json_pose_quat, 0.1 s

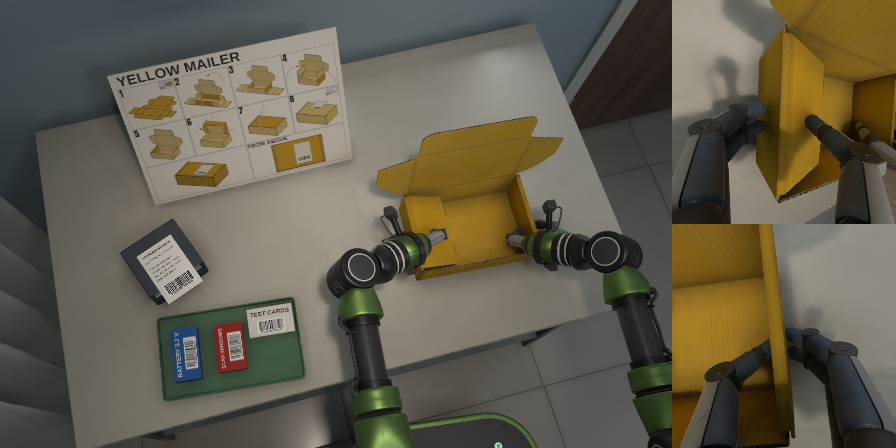R 548 -142 831, 53 1 -85, 2 -100 0, 5, tips 0 -13 145, 12 9 145, -12 9 146. L 553 82 866, 43 -38 -82, 1 -91 42, 43, tips 0 32 146, 12 -28 147, -12 -28 146. Base. Camera 158 316 2144, 33 -6 -94, -14 -99 1
{"right": {"position": [0.548, -0.142, 0.831], "rotation": [0.002, -0.961, -0.012, -0.277], "gripper": 0.005, "thumb": [0.000, -0.013, 0.145], "index": [0.012, 0.009, 0.145], "middle": [-0.012, 0.009, 0.146]}, "left": {"position": [0.553, 0.082, 0.866], "rotation": [0.210, 0.952, 0.052, 0.215], "gripper": 0.043, "thumb": [0.000, 0.032, 0.146], "index": [0.012, -0.028, 0.147], "middle": [-0.012, -0.028, 0.146]}, "base": [0.000, 0.000, 0.000]}

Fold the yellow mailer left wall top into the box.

{"right": {"position": [0.549, -0.142, 0.830], "rotation": [0.003, -0.961, -0.012, -0.277], "gripper": 0.000, "thumb": [0.000, -0.009, 0.143], "index": [0.012, 0.001, 0.142], "middle": [-0.012, 0.004, 0.144]}, "left": {"position": [0.553, 0.079, 0.854], "rotation": [0.093, 0.972, 0.031, 0.216], "gripper": 0.039, "thumb": [0.000, 0.029, 0.146], "index": [0.012, -0.028, 0.146]}}
